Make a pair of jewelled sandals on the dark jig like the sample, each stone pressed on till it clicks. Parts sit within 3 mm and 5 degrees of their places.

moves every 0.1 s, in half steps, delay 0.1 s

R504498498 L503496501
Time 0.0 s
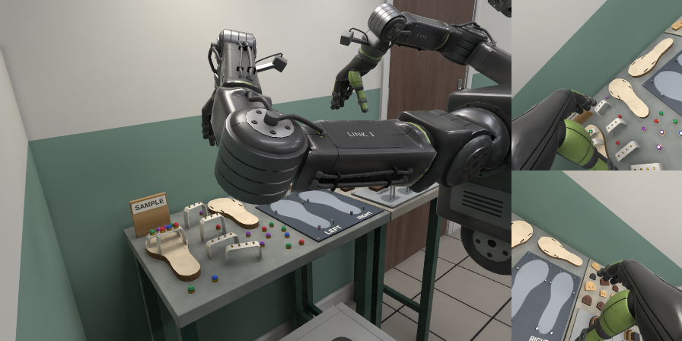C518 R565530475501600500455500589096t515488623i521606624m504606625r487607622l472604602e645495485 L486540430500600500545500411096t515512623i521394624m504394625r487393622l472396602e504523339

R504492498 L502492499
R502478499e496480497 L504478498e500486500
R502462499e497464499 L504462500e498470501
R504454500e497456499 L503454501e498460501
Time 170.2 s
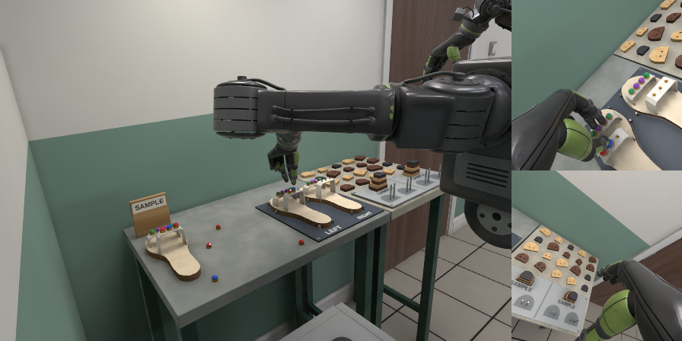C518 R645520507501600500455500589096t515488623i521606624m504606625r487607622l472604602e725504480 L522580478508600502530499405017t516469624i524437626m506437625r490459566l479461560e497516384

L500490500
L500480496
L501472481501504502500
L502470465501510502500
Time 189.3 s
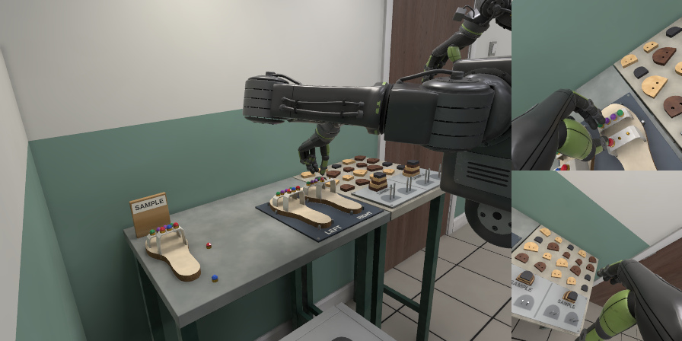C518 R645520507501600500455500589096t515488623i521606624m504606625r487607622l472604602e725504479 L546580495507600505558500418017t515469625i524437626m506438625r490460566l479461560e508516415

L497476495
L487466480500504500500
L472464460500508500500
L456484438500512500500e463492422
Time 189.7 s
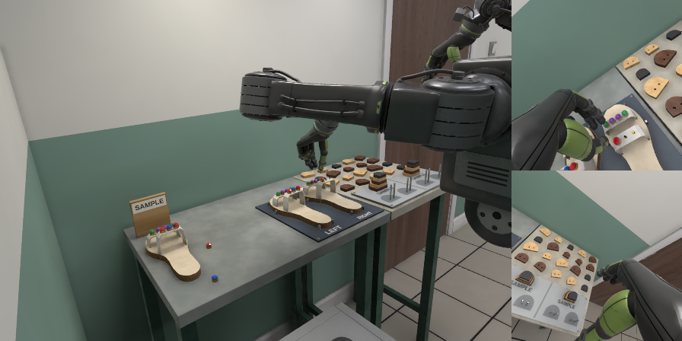C518 R645520508500600500455500589096t515488623i521606624m504606625r487607622l472604602e725504479 L543574491507600504555500417017t515469625i524437626m506438625r490460566l479461560e505513409

L442506420500514500500e457504398
L435518412499516503500e463510388
L435518412499518503500
L437520411500518500500
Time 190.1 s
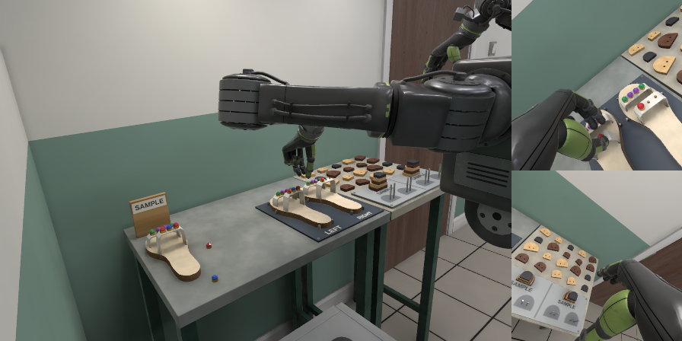C518 R645520507501600500455501589096t515488623i521606624m504606625r487607622l472604602e725505480 L529577473506600503545501411017t515469625i524437626m506438625r490460566l479461560e497515384

L436518414500516500500
L436520414498516501500
L436520414498518501500
L437520416499518503500
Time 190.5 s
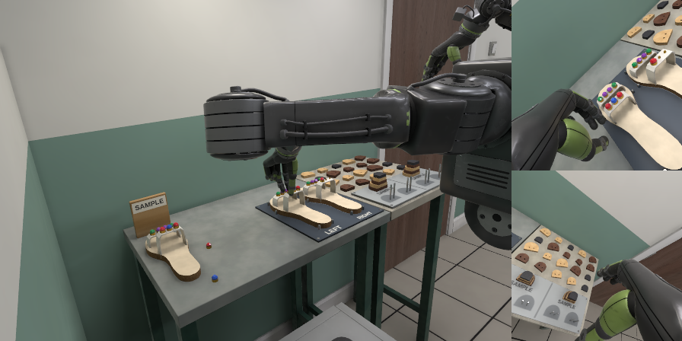C518 R645520507501600500455500589096t515488623i521606624m504606625r487607622l472604602e725504480 L515582453506600502533500405017t515469625i524437626m506438625r490460566l479461560e497520357

L436518414499516503500
L436518414500516500500
L436520414500518500500
L437520416499518503500
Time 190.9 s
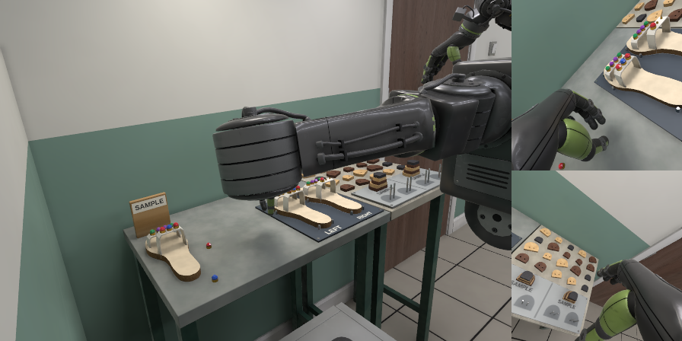C518 R645520507501600500455500589096t515488623i521606624m504606625r487607622l472604602e725504480 L501586434506600502521501402017t515469625i524437626m506438625r490460566l479461560e505524335

L437518416499518503500
L436520414499518503500e538518448
L435520417499518503500
L436520418498520501500
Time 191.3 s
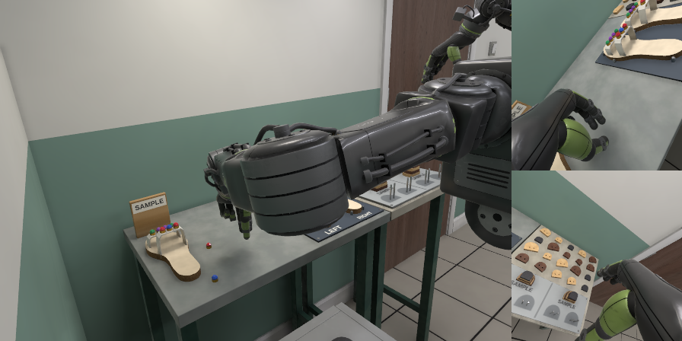C518 R645519507501600500455500589096t515488623i521606624m504606625r487607622l472604602e725504480 L486591415504600501508501400017t515469625i524437626m506438625r490460566l479461560e513528323

L439520419498518501500
L447520431499516503500
L460522446499512503500
L477522469498508501500
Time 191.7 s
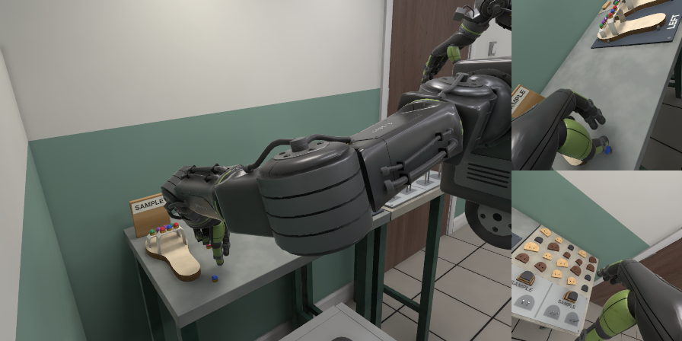C518 R645520507501600500455500589096t515488623i521606624m504606625r487607622l472604602e725504480 L474596399503600500497500400017t515469625i524437626m506438625r490460566l479461560e516529321

L493520486
L499510498e502506499
hold
hold
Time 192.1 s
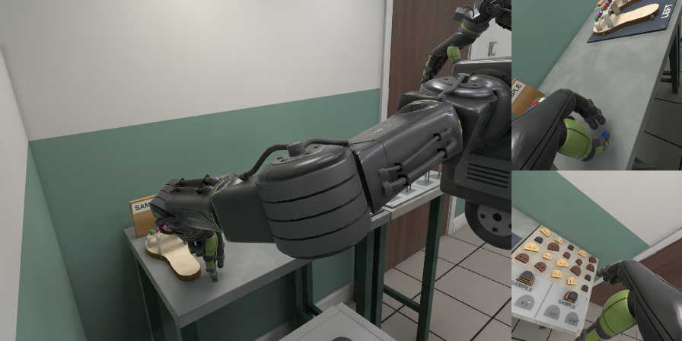C518 R645520507501600500455500589096t515488623i521606624m504606625r487607622l472604602e725504480 L473599397503600499495500400017t515469625i524437626m506438625r490460566l479461560e515530321

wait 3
L503498501
L504498503
hold
hold
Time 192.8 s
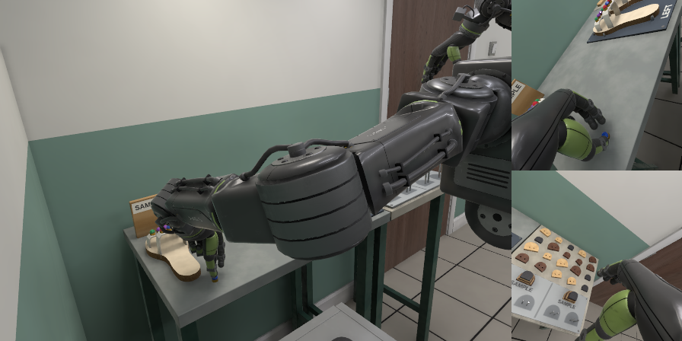C518 R645520507501600500455500589096t515488623i521606624m504606625r487607622l472604602e725504480 L474599398503600499495499400017t515469625i524437626m506438625r490460566l479461560e515530321

hold
L497508499498500501500
L495518498
L496522497498500501500
L497520499t500494500i500507500m500505500
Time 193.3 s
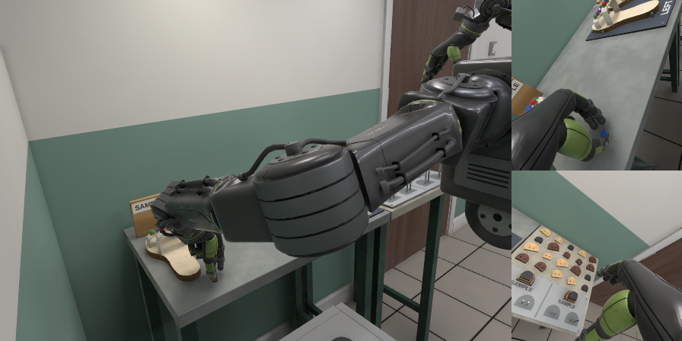C518 R645520507501600500455500589096t515488623i521606624m504606625r487607622l472604602e725504480 L473602397503600498495498400017t515469625i524437626m506438625r490460566l479461560e514530322

L500512500
L503504501t500494500i499507499m500505500
Lt500494500i499509499m500505500
Lt500498499i499504499m500501500
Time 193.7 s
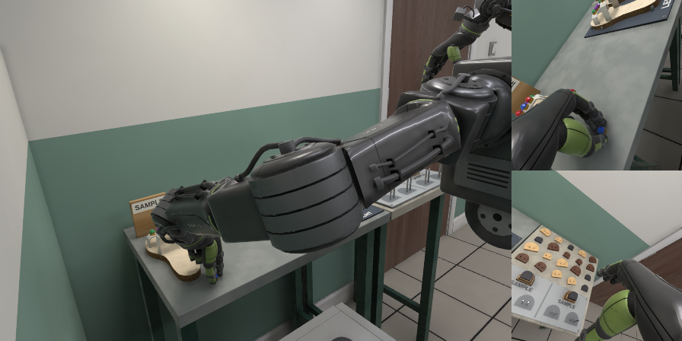C518 R645520507501600500455500589096t515488623i521606624m504606625r487607622l472604602e725504480 L472604398503600498495499400007t515465625i524442626m506442625r490460566l479461560e514530323

Lt501494498i499504499m500502499r500500499l500500499
Lt501493497i499503498r500500497l500500497
hold
L501502497i499504498r500500497
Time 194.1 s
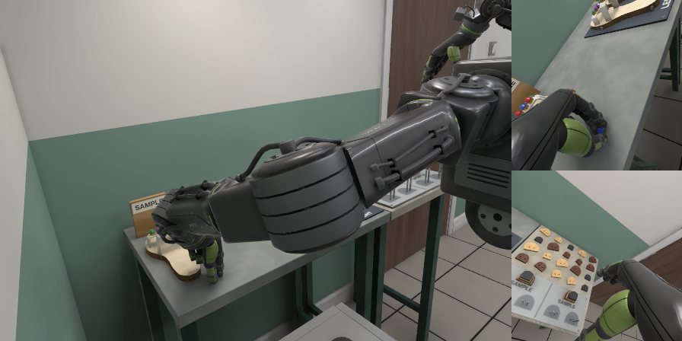C518 R645520507501600500455500589096t515488623i521606624m504606625r487607622l472604602e725504480 L473604398503600499495499400006t515464624i524443626m506443625r490460564l479461558e514530323

L501494497r500500497l500499498
L503482501
L511462512
L523450526499498503500r500499499l500499498
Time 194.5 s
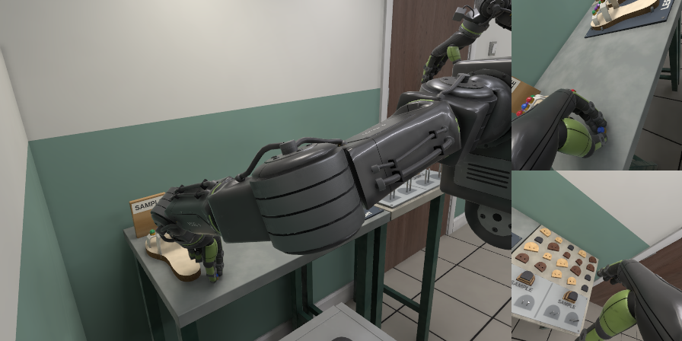C518 R645520507501600500455500589096t515488623i521606624m504606625r487607622l472604602e725504480 L473602398503600498495498400005t515464624i524443626m506443625r490460561l479460555e515529322

L541456548498494501500
L559468568500492500500
L566476578500492500500
L567480580500492500500e477494530
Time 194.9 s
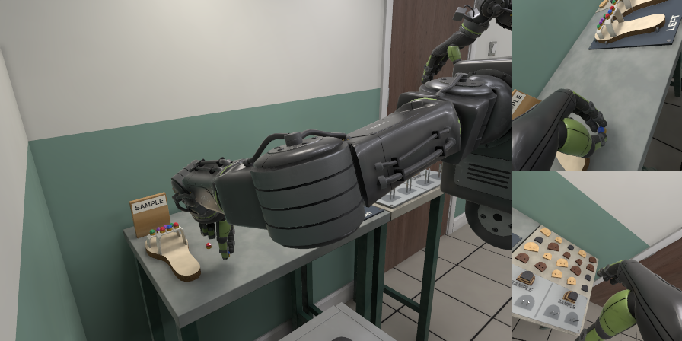C518 R645519507501600500455500589096t515488623i521606624m504606625r487607622l472604602e725504480 L483593410502600498500498400005t515464624i524443626m506443625r490459560l478459554e513527324

L567482580502492499500e475496534
L567482580502490499500
L566482578500490500500
L567480580500492500500
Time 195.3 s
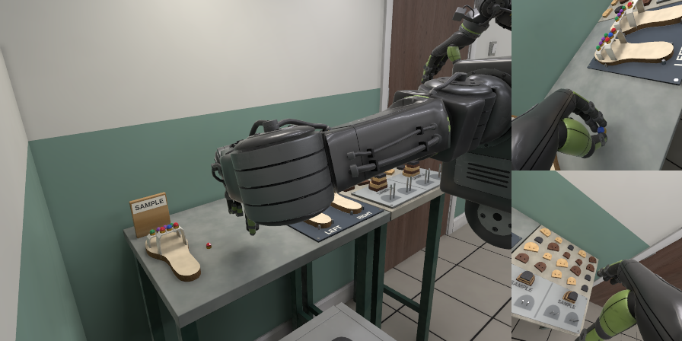C518 R645520507501600500455500589096t515488623i521606624m504606625r487607622l472604602e725504480 L497590427502600498506498400005t515464624i524443626m506443625r490459560l478459554e506525333

L569482579500492500500
L566482578500490500500
L566482578502490499500
L566482578502490499500
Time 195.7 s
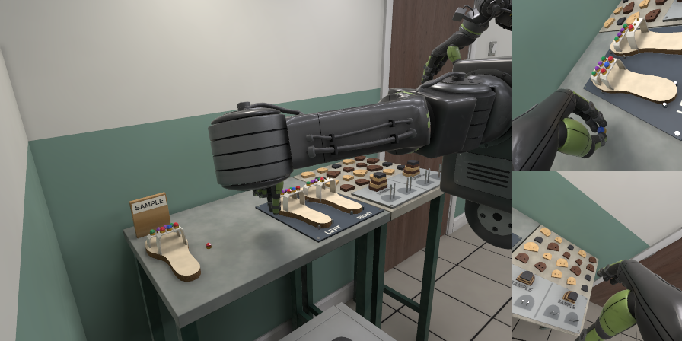C518 R645520507501600500455500589096t515488623i521606624m504606625r487607622l472604602e725504480 L512586446502600498512498401005t515464624i524443626m506443625r490459560l478459554e498521352

L566480578500490500500t501495499m500503498r499499499e481478610
L565482576500490500500e488476610
L566480578500492500500e498480616
L566482578500492500500e506486614
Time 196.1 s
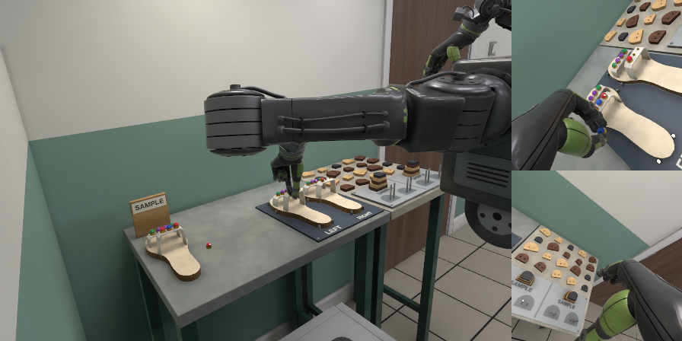C518 R645520507501600500455500589096t515488623i521606624m504606625r487607622l472604602e725504480 L526582463502600498519498402006t515464625i524443626m507444625r490458559l478459554e496517376

L566482578502490499500e518482615
L565482576500490500500e523488608
L565480576500492500500e534486607
L563486573500492500500
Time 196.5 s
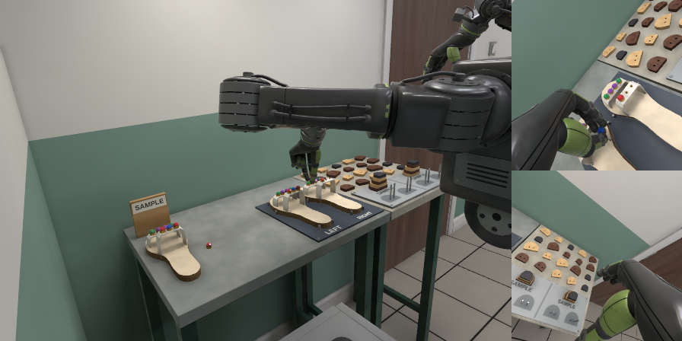C518 R645520508501600500455500589096t515488623i521606624m504606625r487607622l472604602e725504480 L541578481503600498525498403006t515464625i524443626m507444625r490458559l478459554e501514401

L549506558501494502500
L536522542503496501500
L517528520
L505520504
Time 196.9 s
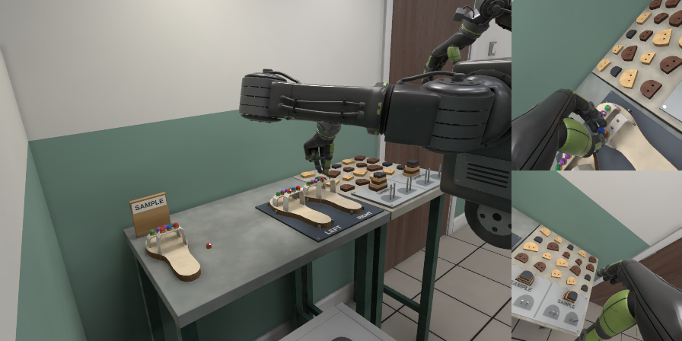C518 R645520508501600500455500589096t515488623i521606624m504606625r487607622l472604602e725504480 L551581494502600499529498404006t515464625i524443626m507444625r490458559l478459554e507516414

L498510496
L500502496
hold
hold
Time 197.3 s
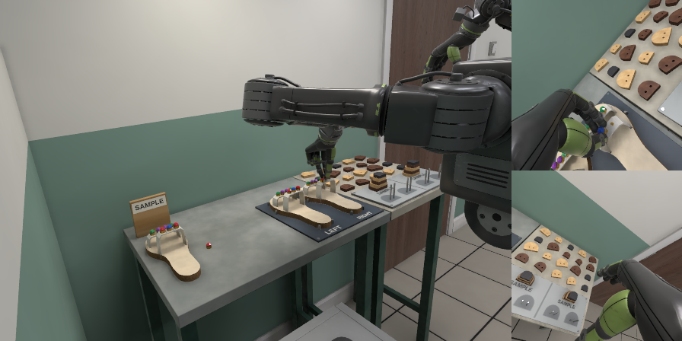C518 R645520507501600500455500589096t515488623i521606624m504606625r487607622l472604602e725504480 L551583494502600499529498404006t515464625i524443626m507444625r490458559l478459554e507517414

hold
hold
L497498495
Lt500494498i499503499m499501499
L498498496
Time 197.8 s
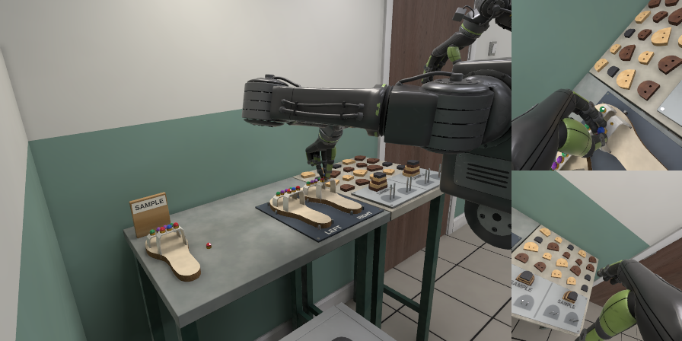C518 R645520508501600500455500589096t515488623i521606624m504606625r487607622l472604602e725504480 L551583493502600499529498404006t515464625i524443626m507444625r490458559l478459554e507517414

L498498496
hold
hold
hold
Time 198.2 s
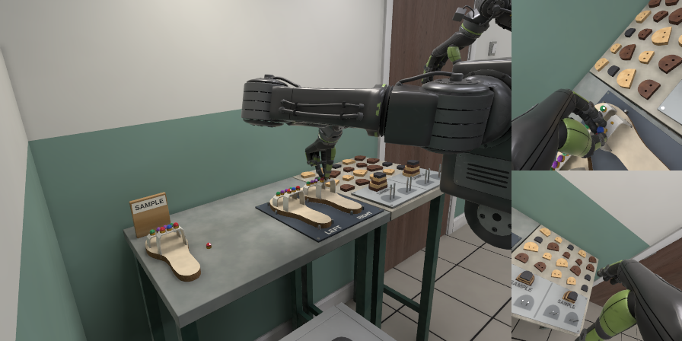C518 R645520508501600500455500589096t515488623i521606624m504606625r487607622l472604602e725504480 L551583493502600499529498404005t515463624i524443626m506443624r490458559l478459554e507517414

L503502501501498497500
L505506504
L504508503
L502508499
hold
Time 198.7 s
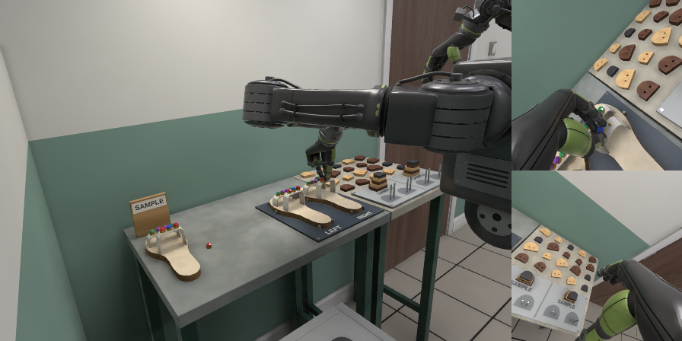C518 R645520508501600500455500589096t515488623i521606624m504606625r487607622l472604602e725504480 L552585494503600499530498405005t515463624i524443626m506443624r490458559l478459554e507518415

hold
hold
Lt501497499i500502499m500501500
Lt500501500i500501500m500501500
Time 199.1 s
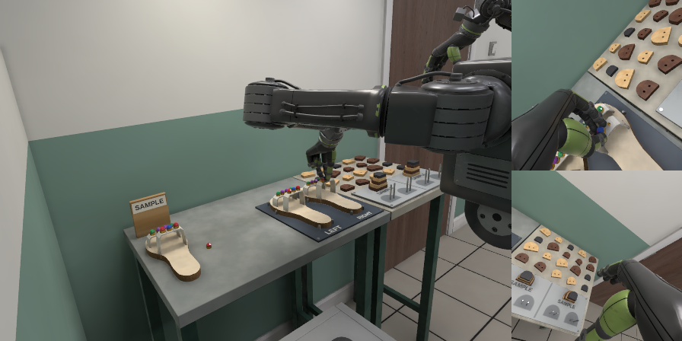C518 R645520508501600500455500589096t515488623i521606624m504606625r487607622l472604602e725504480 L552585494503600499530498405005t514463624i524443626m506443624r490458559l478459554e507518415

L499498498t500502500i500498500m500498500
L499496498t500504500i500495500m500495500
L499494498
L499488498i500496500m500497500r500500501l500500501
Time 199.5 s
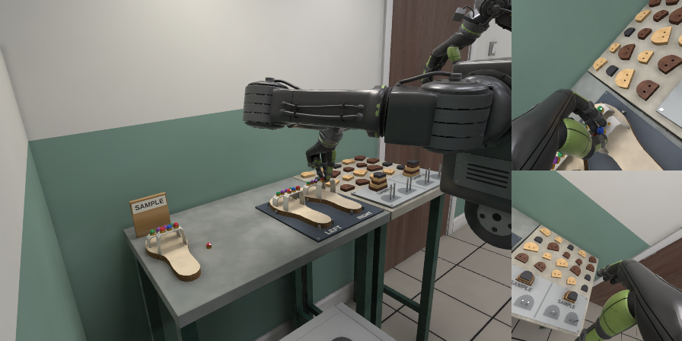C518 R645520508501600500455500589096t515488623i521606624m504606625r487607622l472604602e725504480 L552585494503600499530498405012t514467624i524440626m506440624r490458559l478459554e507518415

L498482501501500497500r500500502l500500502
L495478507503500496500m500500501r500499503
L491484516503500494500r500499503
L490494519505500493500m501500501r500500502l500500502
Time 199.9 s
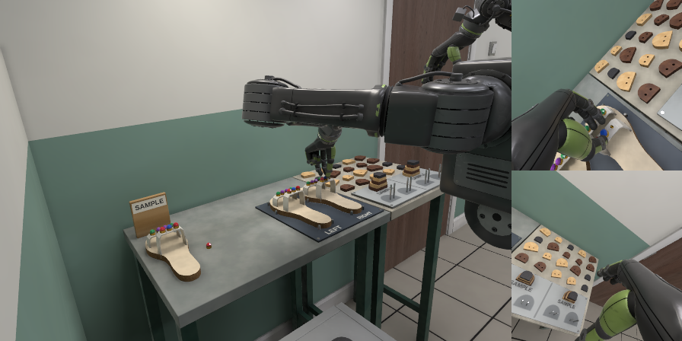C518 R645520508501600500455500589096t515488623i521606624m504606625r487607622l472604602e725504480 L551582496505600500530499405015t514468624i524437626m506438625r490458562l478459555e507517414

L495502512r500500502e501498502
L499504503e502498504
L501508497r500501501l501500501
L501516497499500498500r500501501
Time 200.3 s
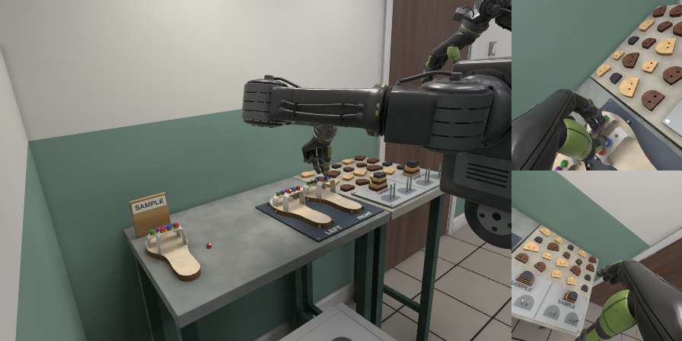C518 R645520508501600500455500589096t515488623i521606624m504606625r487607622l472604602e725504480 L550582498508600502530500405015t514468624i524437626m507438626r490458564l478459557e507518414

L500520496t501501500
L500522496r500501501l500501501
L498522496
Lt502502501r500501501
